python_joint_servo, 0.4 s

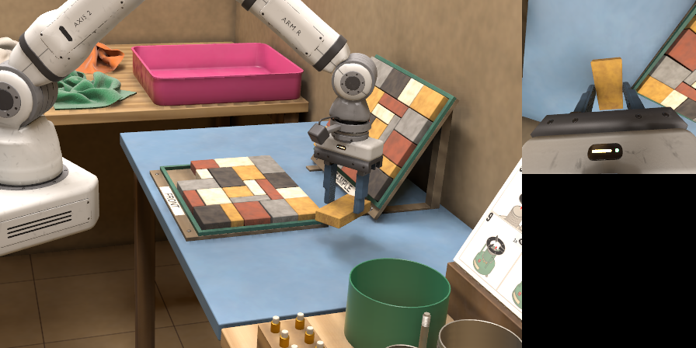R joints 54 40 87 0 52 -63, 416 -488 86, 1 0 -100, -16 99 -1, 50. Torso joints 423. Camera -619 -1353 661, 64 67 -37, 73 -68 5
arm.servo_j([0.942, 0.699, 1.527, 0.003, 0.908, -1.100])
arm.gripper.move(0.050)
torso.move(0.423)

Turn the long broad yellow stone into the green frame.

arm.servo_j([0.840, 0.516, 1.867, 0.006, 0.756, -1.267])
arm.gripper.move(0.041)
